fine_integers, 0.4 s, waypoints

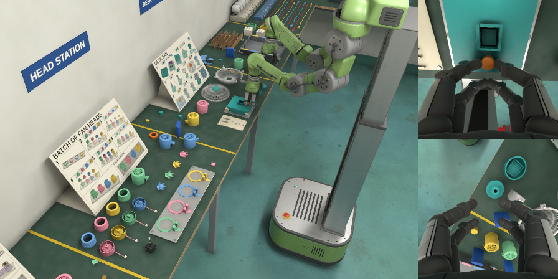R 470 -324 139, 0 0 -100, 81 58 0, 33, tips 19 -25 147, 18 25 147, -18 25 146, -18 -25 146. L 472 -55 50, 0 0 -100, 0 -100 0, 16, tips 19 15 146, 18 -17 146, -18 -6 146, -18 4 145. Base. Camera 71 1605 1197, 27 -72 -64, -93 -38 3
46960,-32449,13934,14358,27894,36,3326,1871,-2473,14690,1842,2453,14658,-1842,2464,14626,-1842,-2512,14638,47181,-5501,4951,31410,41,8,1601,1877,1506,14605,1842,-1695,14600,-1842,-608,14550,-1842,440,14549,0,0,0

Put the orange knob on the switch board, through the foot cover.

46955,-32460,13934,14355,27891,26,3371,1869,-2494,14694,1842,2517,14673,-1842,2526,14642,-1842,-2547,14646,47183,-5571,4943,31407,41,10,2387,1877,2092,14639,1842,-2187,14637,-1842,-1252,14599,-1842,1068,14594,7,7,0
